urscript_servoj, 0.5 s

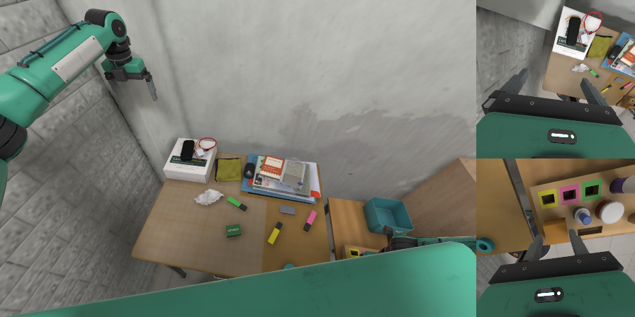R joints 40 89 -110 120 35 -36 79, 196 -472 92, 0 1 -100, -30 -95 -1, 55. L joints 87 26 -75 56 79 -100 17, 772 246 474, 1 1 -100, -20 -98 -1, 110. Torso joints 813. Base. Head -8 50. Camera 131 -13 858, 63 -9 -77, -15 -99 0
servoj([0.6981, 1.5500, -1.9186, 2.1025, 0.6102, -0.6341, 1.3728]) # right
rq_move(127) # right
servoj([1.5254, 0.4488, -1.3041, 0.9800, 1.3841, -1.7485, 0.3035]) # left
rq_move(0) # left
set_torso([0.813])
set_base([0.000, 0.000, 0.0000])
set_head([-0.1456, 0.8797])

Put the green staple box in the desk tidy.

servoj([0.7705, 1.3818, -1.9826, 2.2526, 0.2703, -0.8836, 1.6859]) # right
rq_move(106) # right
servoj([1.5261, 0.4475, -1.3042, 0.9773, 1.3841, -1.7488, 0.3023]) # left
